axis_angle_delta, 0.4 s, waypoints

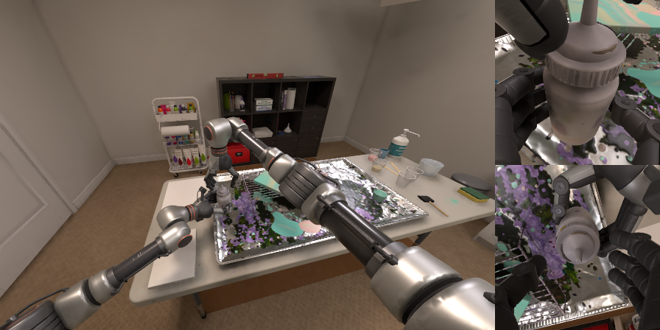R 690 -20 218, 0 0 -100, 25 97 0, 65, tips 0 -42 145, 23 40 147, 0 40 147, -23 41 146. L 687 -17 123, 54 -78 -31, -82 -57 0, 52, tips 0 36 145, 23 -32 147, 0 -34 147, -23 -34 147. Base. Camera 138 -17 653, 83 -16 -53, -19 -98 0

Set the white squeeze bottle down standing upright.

right position: -0.9 -4.0 5.4; rotation: 0.52 -0.85 0.01 4.9; gripper: 7.5; thumb: 0.0 -0.6 0.0; index: 0.0 0.6 0.0; middle: 0.0 0.6 0.0; ring: 0.0 0.6 0.0
left position: 1.9 -0.7 0.0; rotation: -0.23 -0.09 0.97 0.2; gripper: 3.8; thumb: 0.0 -2.6 -0.6; index: 0.0 1.3 -0.3; middle: 0.0 1.5 -0.3; ring: 0.0 1.7 -0.4
base: 0.0 0.0 0.0
